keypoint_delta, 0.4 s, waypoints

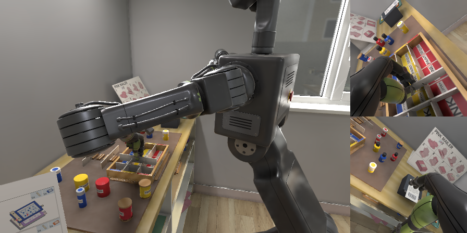R 141 251 1125, 1 100 0, -97 1 23, 96, tips 15 -12 123, 21 106 124, 4 106 125, -13 107 122, -28 104 102. L -153 439 748, 0 100 3, -19 3 -98, 0, tips 15 -41 124, 24 -53 125, 6 -54 125, -10 -43 56, -22 -42 51. Base. Camera 1301, 0 33 94, 100 0 0

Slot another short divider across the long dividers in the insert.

R500500500 L498511501503500499503500499t502482493i498509497m499508496r500500500l501501501 B500500500
